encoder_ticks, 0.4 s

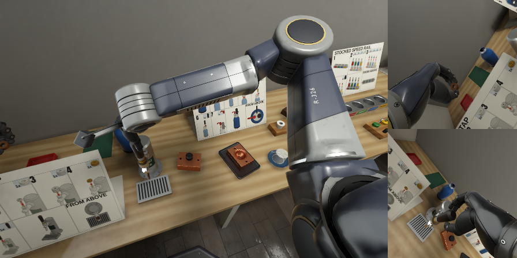R joints 13 108 -96 103 70 -70 77, 450 52 320, 0 -1 -100, 94 34 -1, 37, tips 15 21 125, 24 73 125, 6 73 125, -10 40 65, -21 38 58. L joints 68 55 -38 109 59 -89 -19, 493 363 378, 32 12 -94, -89 39 -25, 14, tips 15 -31 124, 24 -60 125, 7 -60 125, -10 -43 56, -22 -42 51. Torso joints 668. Base. Head -17 49. Camera 108 -22 726, 63 -20 -75, -30 -95 0
2198,3277,960,3220,2846,1254,2924,37,15,21,125,24,73,125,6,73,125,-10,40,65,-21,38,58,2819,2675,1611,3290,2720,1031,1837,14,15,-31,124,24,-60,125,7,-60,125,-10,-43,56,-22,-42,51,668,0,0,2048,1851,2602

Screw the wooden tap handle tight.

2317,3197,1014,3171,3058,1451,2273,38,16,20,125,24,73,125,6,73,125,-10,40,66,-21,39,59,2819,2675,1611,3289,2719,1031,1836,0,16,-41,121,22,-54,123,6,-57,124,-11,-43,55,-21,-41,52,668,0,0,2048,1853,2601
